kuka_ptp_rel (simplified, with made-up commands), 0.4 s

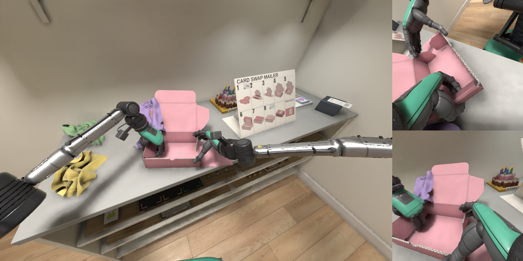R joints 97 54 -118 118 2 -30 143, 519 -47 73, 16 69 -70, 99 -12 11, 96, tips 15 -20 118, 22 112 120, 6 114 121, -15 110 121, -28 105 101. L joints 64 31 -55 77 75 -88 -59, 543 142 27, 3 30 -95, 9 95 30, 22, tips 15 -27 123, 23 -65 124, 6 -64 125, -10 -43 56, -22 -42 51. Torso joints 230. Base. Head -6 33. Camera 151 -9 489, 75 -8 -66, -10 -99 1

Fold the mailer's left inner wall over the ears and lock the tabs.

R: PTP_REL {A1 8.36, A2 1.10, A3 -3.28, A4 4.86, A5 6.66, A6 -1.61, A7 -1.98}
R: SET_thumb({thumb_x 0.1, thumb_y -2.0, thumb_z -0.7})
R: SET_index({index_x 0.0, index_y 4.0, index_z -2.0})
R: SET_middle({middle_x 0.0, middle_y 3.8, middle_z -1.6})
R: SET_ring({ring_x 0.4, ring_y 10.4, ring_z -6.6})
R: SET_little({little_x -0.3, little_y 8.5, little_z -6.5})
L: PTP_REL {A1 0.11, A2 -0.17, A3 -0.02, A4 -0.27, A5 -0.03, A6 -0.01, A7 -0.08}
L: GRIP(7.1)
